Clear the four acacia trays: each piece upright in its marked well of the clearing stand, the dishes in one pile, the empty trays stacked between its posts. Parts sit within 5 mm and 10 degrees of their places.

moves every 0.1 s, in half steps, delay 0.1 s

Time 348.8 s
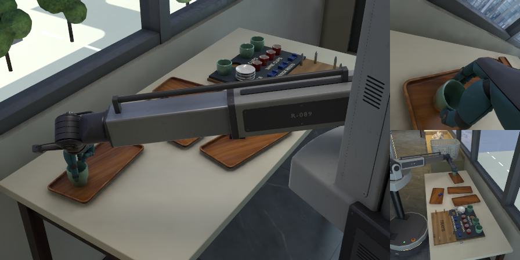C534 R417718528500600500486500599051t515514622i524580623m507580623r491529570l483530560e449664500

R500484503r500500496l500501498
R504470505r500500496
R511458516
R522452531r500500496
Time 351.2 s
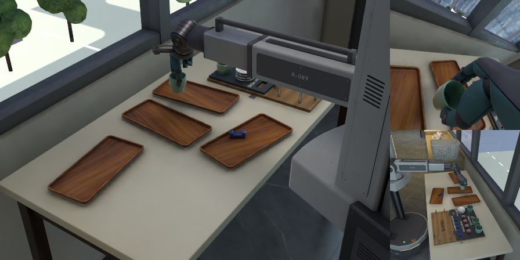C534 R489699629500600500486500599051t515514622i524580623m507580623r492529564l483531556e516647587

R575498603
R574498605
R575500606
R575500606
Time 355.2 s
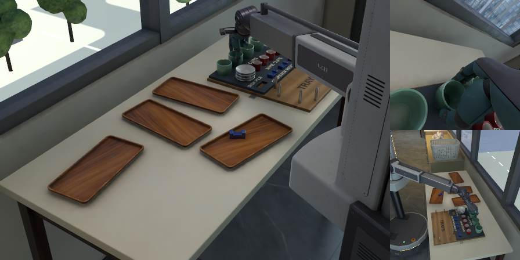C534 R539717700501600501486499599051t516513622i524580623m507580623r492529564l483531556e553663649

hold
Rt500510499i499496500m500494499r500500499
R500498500t500503500i500499500m500498500l501500500
Rt500499500i500501500m500501500r499500500l500500499
Rr499500500l500500501
Ri500501500m500501500r500500499l500500501
Rt500499500i500501500m500501500r501500500
R502498501t500497500i500503500m500503500
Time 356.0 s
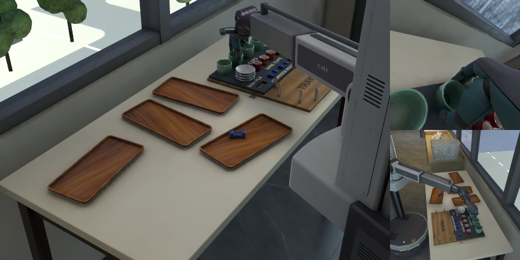C534 R539717700501600501486499599055t516512622i524582623m507582623r491529565l483531556e553663649

R502494501t500493500i500507500m500508500r500500503l500500502
R500484500i500508500r499501506l500500508
R498474499t499500500i500502500m500501500l500500510
R499468492499504502500t499502500i499500500m500499500l500500505
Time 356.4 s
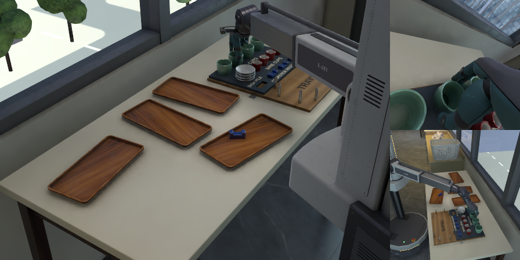C534 R539714700501600501486499599069t516506622i524589623m507589623r492529569l482531561e553660649

R499466482499506502500i500499500r500501503l500500505
R499472462500512500500i500499500r500501503l500500505
R499484442500520500500r500501503
R495490419500528500500r500501503l500501502
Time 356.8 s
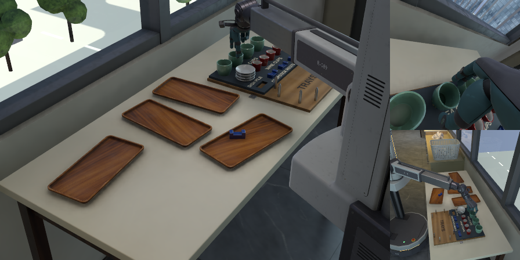C534 R539708696501600501491499600065t515508622i524588623m507588623r492530574l482531567e553656645

R495492404500536500500r500501503l501501502
R493494392500544500500
R493498385497548500500l500501502
R495500386497548500500
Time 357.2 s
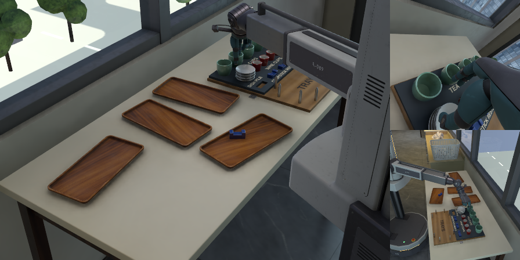C534 R537706673500600501521499598064t515508622i524587623m507588623r492532578l482531570e545654619

R494500391498548499500
R495500394498550499500
R493502395497550500500
R493502395497548500500
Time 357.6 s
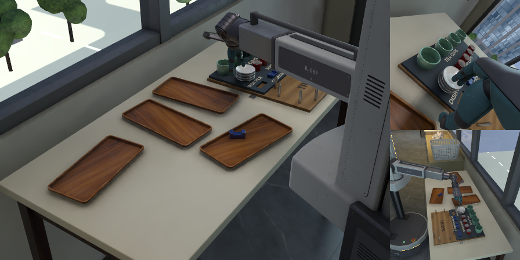C534 R536706652500600501551499586064t515508622i524587623m507588623r492532578l482532571e538654604

R493502395498548499500
R493504395498550499500
R493504395496550499500
R493504392496550499500
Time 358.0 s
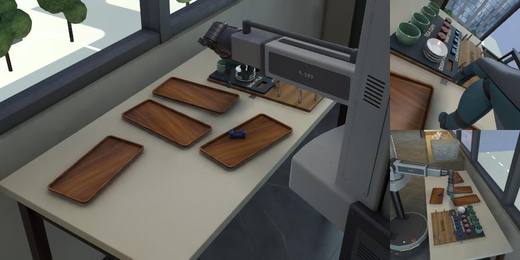C534 R535706629500600502578499563064t515508622i524587623m507588623r492532578l482532571e531654589

R493506390497548500500
R492508387497548500500
R494508388496546502500
R494508398494542501500
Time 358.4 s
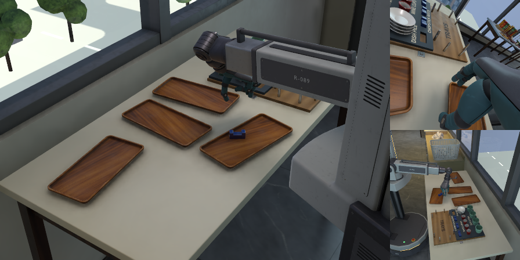C534 R534708602500600502596499527064t515508622i524587623m507588623r492532578l482532571e525655572

R495512409496534499500
R497516428496526499500
R496518445497520500500
R497522468497512500500
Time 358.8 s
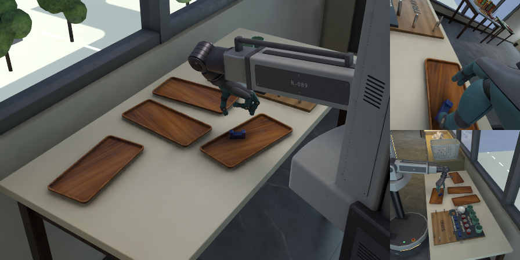C534 R533710584500600501600500504064t515508622i524587623m507588623r492532578l482532571e524657562

R498522486
R498516499497502500500
R500506503
hold
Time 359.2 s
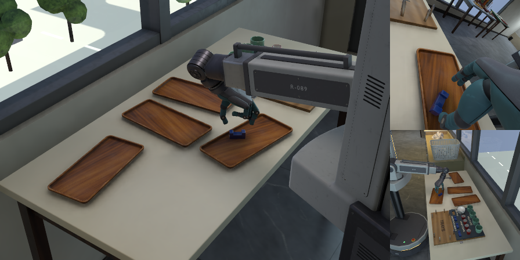C534 R532714581500600500600500500064t515508622i524587623m507588623r492532578l482532571e524659562

hold
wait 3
R500502503
hold
hold
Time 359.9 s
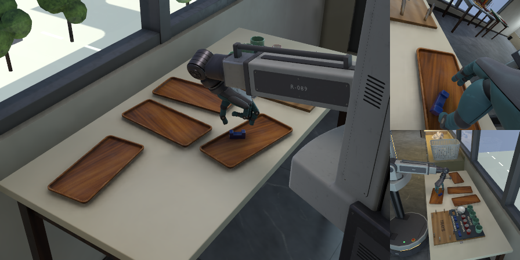C534 R532714581500600500600500500064t515508622i524587623m507588623r492532578l482532571e524659562

hold
R500510503
R499522504t500502500i500499500m500498500
R499528504t500505500i500495500m500495500
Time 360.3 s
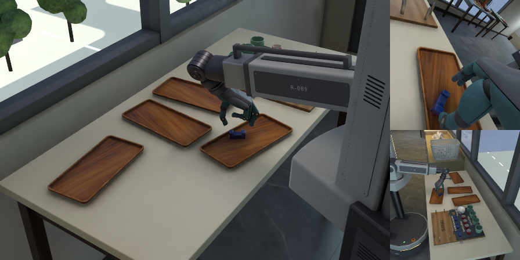C534 R532716581500600500600500500064t515508622i524587623m507587623r492532578l482532571e523661562

R499530504
R499528504i500496500m500495500
R500524503i500496500m500495500
R500518500t500501500
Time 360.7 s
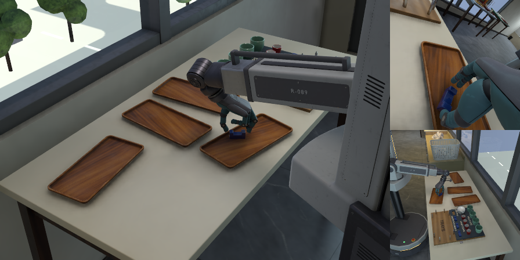C534 R532721582500600500600500500054t515513622i524582623m507582623r492532578l482532571e523665563

R499512502t500502500
R500504503t500501500i500501500
Rt500504499i500497500m500497499r500499498l501500499
Rt500500499i500499500r500500499l501500500
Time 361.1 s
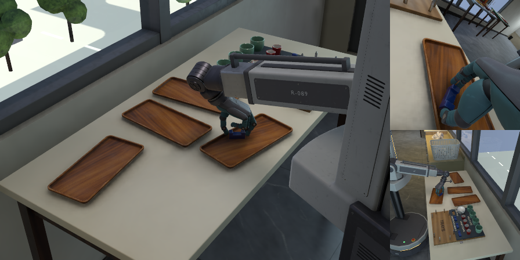C534 R532724581500600500600500500050t515514622i524580623m507579623r492532578l482532570e523668563

Rt500499500i500496500
Ri500495500m500499500
Ri500495500
Rt500504500i500499500m500499500
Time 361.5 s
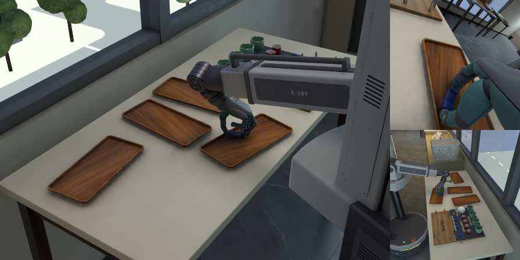C534 R532724581500600500600500500048t515513622i524576623m506577623r492532578l482532570e523667563

Rt501510498i500497499m500497499r500499498l500500499
Rt501515497i499494499m500494498r500499496l501499497
Rt501515497i499492499m500493498l502499496
Rr500499496l502500496
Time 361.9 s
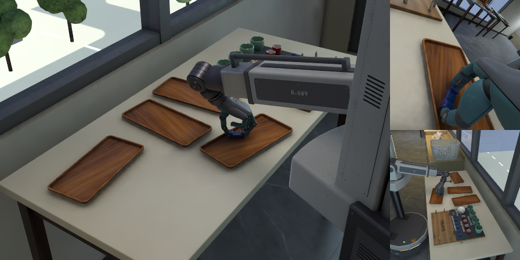C534 R532724581500600500600500500046t515516622i524576623m507576622r492531576l482531568e523667563

Ri499491499r500499496l502500496
Rr500499496l501499496
Rr500499496l501499496
Rr500499496l500499496
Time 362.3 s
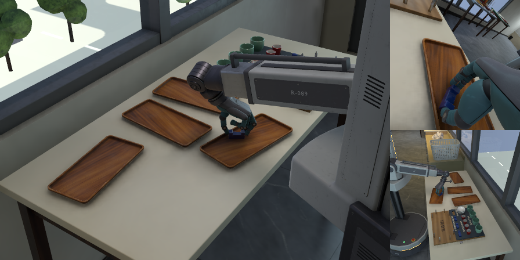C534 R532724581500600500600500500045t515516622i524576623m507576622r492530571l484530562e523667563

R500498503r500499496
R500486503500498500500r500499496l500500498
R502472507r500499496l501501499
R507466520500494500500
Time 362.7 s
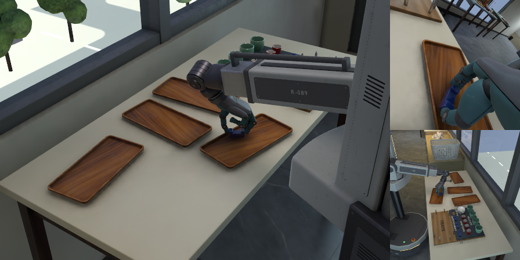C534 R532721582500600500600500501045t515516622i524576623m507576622r492529567l483530558e523666563

R514468538500490500500r500500497l500501499
R523472560500482500500
R529478579500476500500
R536482599500468500500r500501497
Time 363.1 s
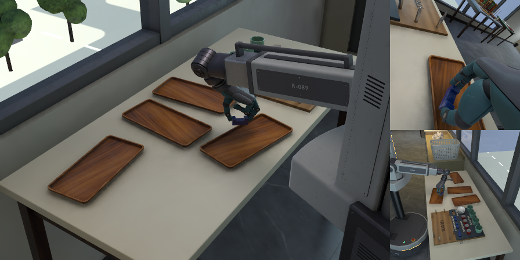C534 R536715591500600500599500511045t515516622i524576623m507576622r492528565l483531557e526661567

R539486614502460501500
R543492620503456500500
R543496620503454500500
R542496621503452500500
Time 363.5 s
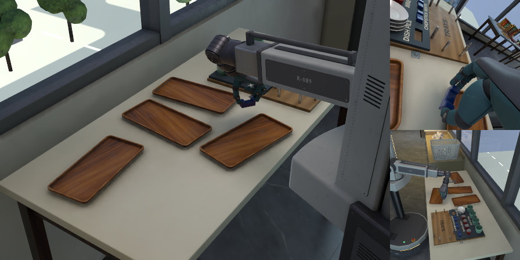C534 R545712618500600499591501542045t515516622i524576623m507576622r492529564l483531556e537658584

R543498622503452500500
R543500620503456500500
R541502616503458500500
R536506602503464500500
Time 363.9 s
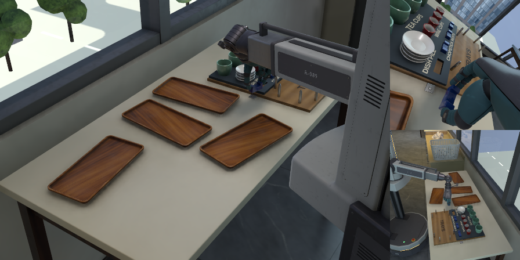C534 R553712640500600499574501567045t515516622i524576623m507576622r493529564l483531556e545658596

R531508588503472500500
R525512571502478501500
R519516554502484501500
R512522531503490500500
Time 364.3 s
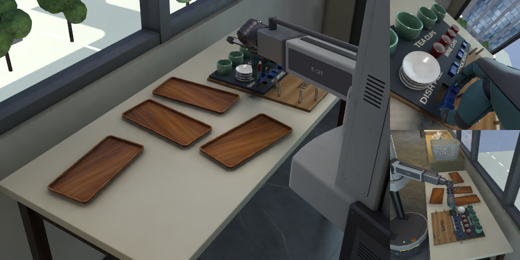C534 R559714657500600499560501580045t515516622i524576623m507576622r493529564l483531556e554660609

R505524514
R501516506
hold
hold
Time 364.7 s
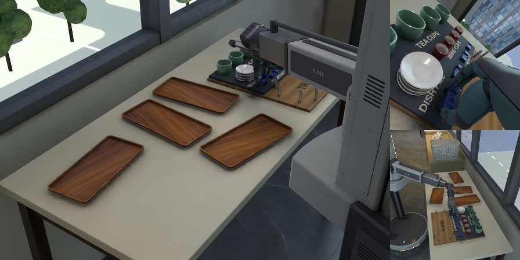C534 R560718660500600500557500582045t515516622i524576623m507576622r493529564l483531556e557663613

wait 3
R499502502
R498506503500498500500
R499508504
R500510503
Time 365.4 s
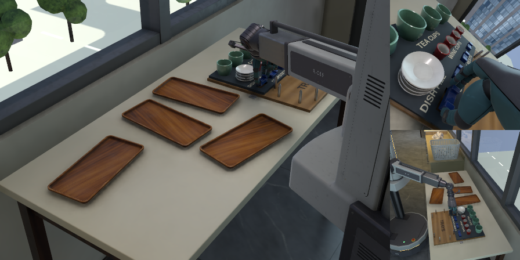C534 R560719660500600500557500582045t515516622i524576623m507576622r493529564l483531556e556664613

R500510500
R500510500
R500510500
R502510501
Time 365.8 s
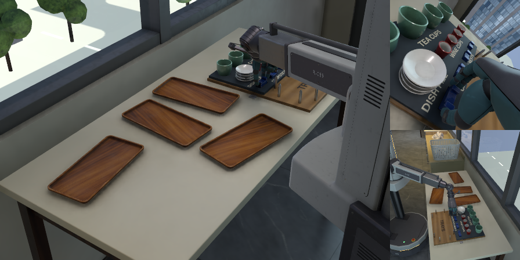C534 R560721660500600500557500582045t515516622i524576623m507576622r493529564l483531556e556666613

R502510501
R499508502
R499504502
hold
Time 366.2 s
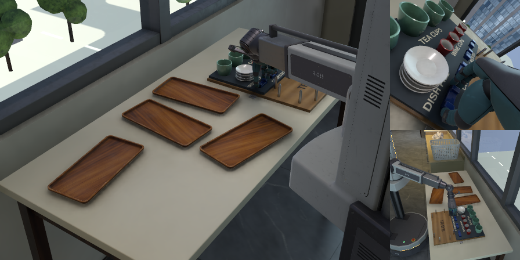C534 R560723660500600500557500582045t515516622i524576623m507576622r493529564l483531556e556667613

hold
Rt500507499i500496500m500497500r500500499
Rt499500500i500501500m500501500r500500499l500500499
Rt500499500r499500500l499500500
R500500500r499500500l500500501
R500498500t500499500i500501500m500501500r500500501l501500501
R500494503t500499500r501500500l501500500
R500486503t500495500i500505500m500505500r501500500l501500501
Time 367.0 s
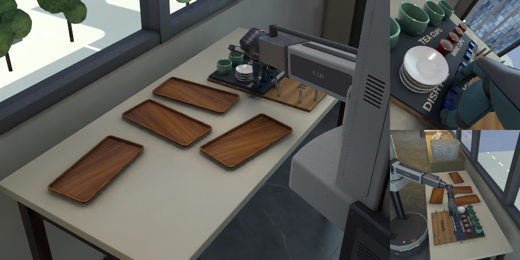C534 R560722660500600500557500582049t515514622i524578623m507578622r492529564l483531557e556667613

R500478500i500506500m500506500r500500505l500499505
R500470500t500498500r499501510l500501509
R502464501l500501506
R502466501r499501506l500501504
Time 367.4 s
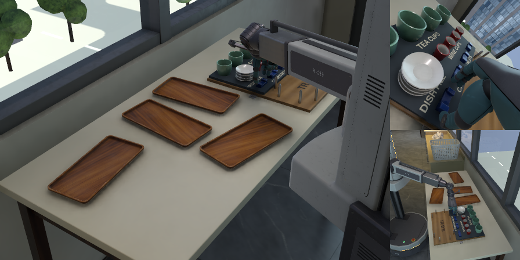C534 R560717660500600500557500582059t515510622i524584623m507584622r492529572l483531563e556663613

R500472500r499501504l500501506
R499484502r499501503
Rr500501502l500501502
Rl500501502
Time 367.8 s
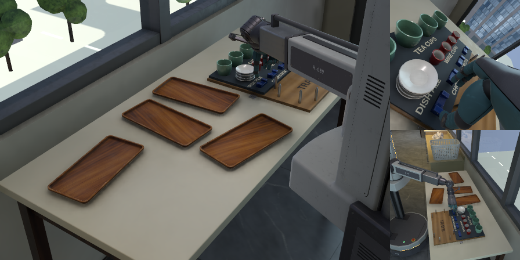C534 R560712660500600500557500582059t515510622i524584623m507584622r491531578l482532568e557658612

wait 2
Rt500498500i499504500m499496500
Rt500492501i496510499m498485495l500500501
Rt500485501i494515497m499464482
Rt500483500i494514496m500463474
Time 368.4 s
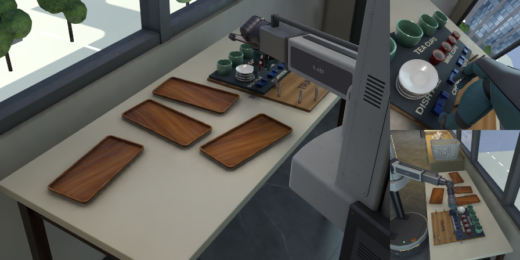C534 R560712660500600500557500582062t515505623i521591622m506573620r492531578l482532570e556658612

Rt500488499m498472473l500500501
Rm499486483
Ri498503499m501494492
Rm501497495
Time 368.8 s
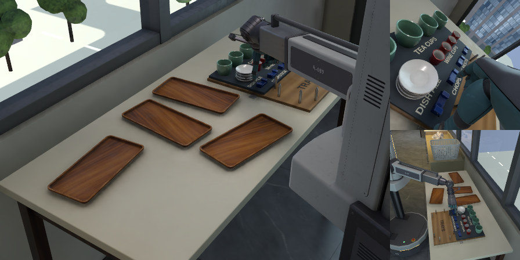C534 R560712660500600500557500582065t515490622i517603619m505539591r492531578l482532570e556658612

R499498502t500502500i499498500
R491492498t500505500i499495502
R479484492t500508500i499492502
R459484484503502500500t500510500i500492502
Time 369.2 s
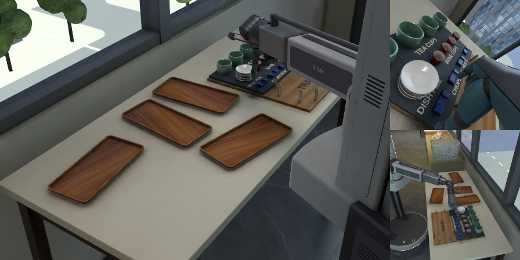C534 R558710659500600500557500582057t515495622i515598620m506536587r492531578l482532570e555657612

R440488477505502496500t500509499i500492502
R418492469506502495500t500510493i500492496
R402496461506502495500t500511487i500491490
R390502457506502495500t501509487i501490485
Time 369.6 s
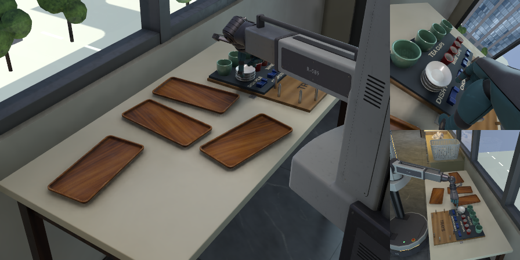C534 R544708654503600504558495581040t515507618i515588620m506536587r492531578l482532570e544656607

R387504458506502495500t501509491i501490488
R384508455506502495500t501509494i501490493
R384512455508502496500t501510496i501490497
R388518456508502496500t501510498i501491499
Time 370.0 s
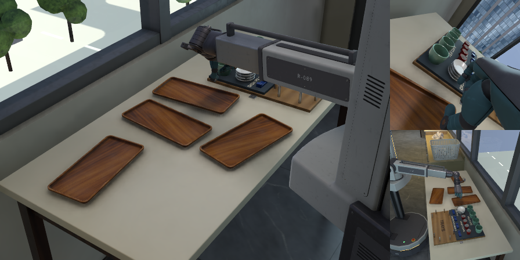C534 R520709645508599510559488580021t516520606i516575606m506536587r492531578l482532570e521659598

R393524460506502495500t501509499
R410530467505502496500t501502500i501495500
R428534473504500498500i500496500
R450540480501500498500t500500499
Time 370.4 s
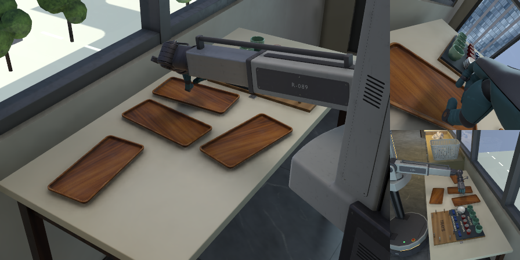C534 R498715637511598515560481578009t518528604i518567605m506536587r492531578l482532570e499665589

R467544488501500498500t500503500
R484540495t500501499i501498499
R496530499t500503499i501496498m500499498r500499497l501500499
R502516501t500502500i500500499m500501500r499500500l500500501
